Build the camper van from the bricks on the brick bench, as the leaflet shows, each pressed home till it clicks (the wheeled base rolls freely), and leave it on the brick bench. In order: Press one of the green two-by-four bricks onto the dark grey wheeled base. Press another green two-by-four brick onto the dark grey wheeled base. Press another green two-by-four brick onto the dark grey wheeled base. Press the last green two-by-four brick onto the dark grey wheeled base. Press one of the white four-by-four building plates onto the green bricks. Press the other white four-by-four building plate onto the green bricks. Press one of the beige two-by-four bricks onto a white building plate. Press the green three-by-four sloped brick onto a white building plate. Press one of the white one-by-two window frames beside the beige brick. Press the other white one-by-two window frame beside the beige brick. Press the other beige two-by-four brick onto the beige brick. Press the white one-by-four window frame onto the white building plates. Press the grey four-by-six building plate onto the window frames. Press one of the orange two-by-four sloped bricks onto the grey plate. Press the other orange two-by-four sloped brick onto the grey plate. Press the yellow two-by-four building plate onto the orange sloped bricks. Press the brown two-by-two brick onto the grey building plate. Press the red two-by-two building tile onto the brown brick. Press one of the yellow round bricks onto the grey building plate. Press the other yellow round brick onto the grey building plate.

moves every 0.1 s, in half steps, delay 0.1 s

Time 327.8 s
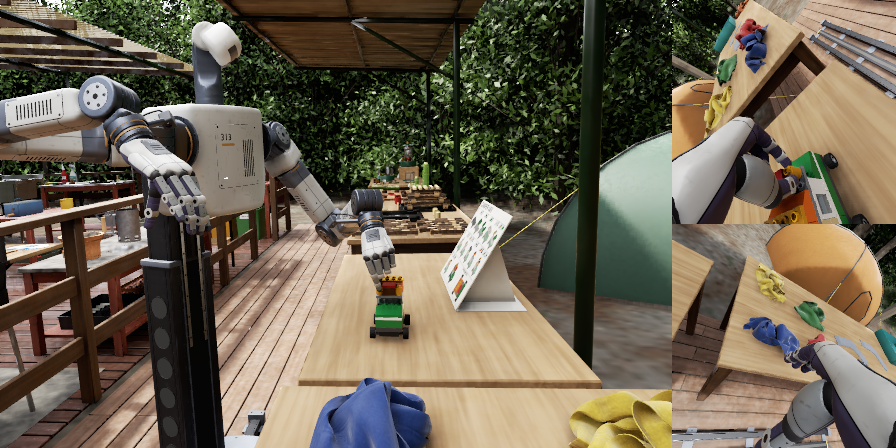C508 R437528449500600500588500453096t515488623i521606624m504606625r487607622l472604602e336489477 L525585553520598498507501600003t516468624i516443626m507455563r490457557l478459551e499564652

hold
L500508500
hold
L500508500
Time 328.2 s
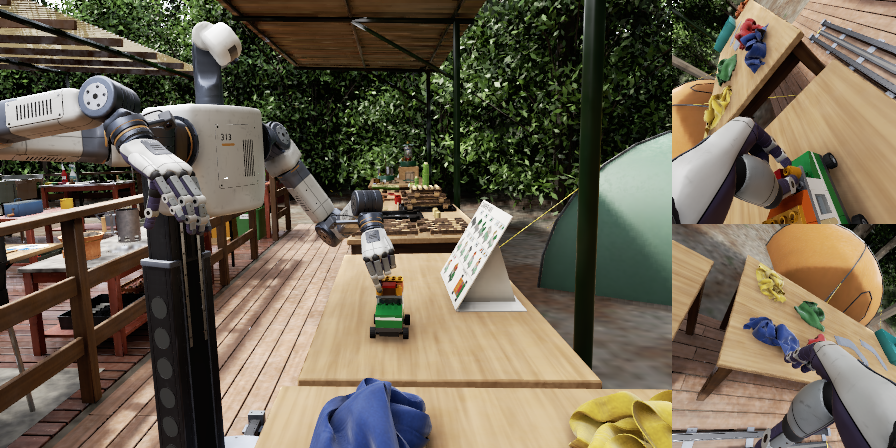C508 R437528449500600500588500453096t515488623i521606624m504606625r487607622l472604602e336489477 L525585553520598497507501600003t516468624i516443626m507455563r490457556l478458551e498564652

L502510502
hold
L502510502
hold
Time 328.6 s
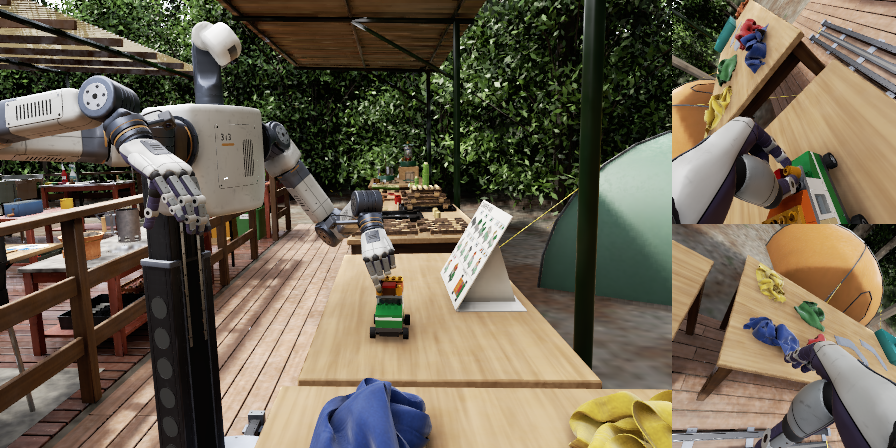C508 R437528449500600500588500453096t515488623i521606624m504606625r487607622l472604602e336489477 L525585553521598497507501600003t516467624i516443626m507455563r490457556l478458551e498564652

L502510500502500502500
hold
hold
hold
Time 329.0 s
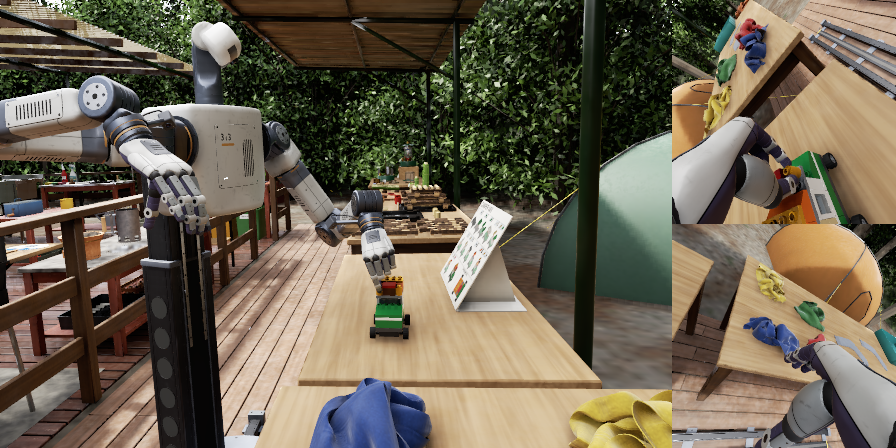C508 R437528449500600500588500453096t515488623i521606624m504606625r487607622l472604602e336489478 L525585552520598498507501600003t516467624i516443626m507455563r490457556l478458551e498564652

L502500500t501491497i501509497
L500498502t501500500i500501500
Lt500502500i500498500
L500494500t500504500i500496500
